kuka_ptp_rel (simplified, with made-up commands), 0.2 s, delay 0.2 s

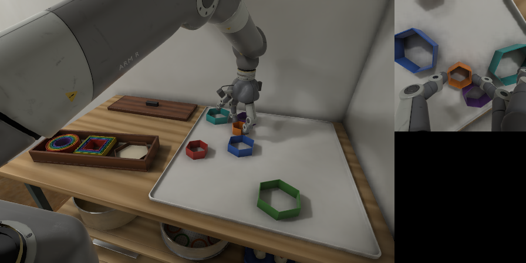R joints 27 61 14 57 -33 73 -70, 741 -253 43, 2 1 -100, 82 57 2, 53, tips 0 -40 176, 30 123 158, 0 36 178, -30 123 158. Torso joints 748. Base. Camera 15 -272 458, 82 21 -53, 24 -97 -2

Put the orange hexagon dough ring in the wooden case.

PTP_REL {A1 -0.06, A2 -2.39, A3 -0.03, A4 0.97, A5 -0.08, A6 1.69, A7 -0.53}
GRIP(37.2)
SET_index({index_x 0.0, index_y -4.9, index_z 3.8})
SET_ring({ring_x 0.0, ring_y -5.2, ring_z 4.0})
